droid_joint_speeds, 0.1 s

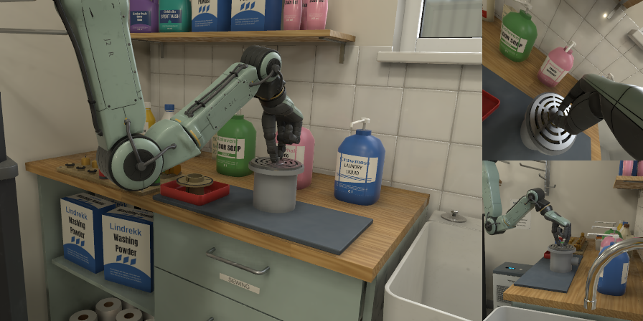R joints 7 4 124 14 -90 -16, 563 10 1052, 6 2 -100, 97 25 6, 3, tips 19 41 149, 22 72 150, 8 55 76, -14 51 68. Torso joints 781. Camera -179 -670 1265, 65 72 -23, 75 -66 4

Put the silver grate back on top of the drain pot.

[0.01, -0.05, -0.03, 0.00, 0.08, -0.02, 1.00, 0.000, 0.000, 0.000, 0.000, 0.000, 0.000, 0.000, 0.000, 0.000, 0.000, 0.000, 0.000, 0.000]
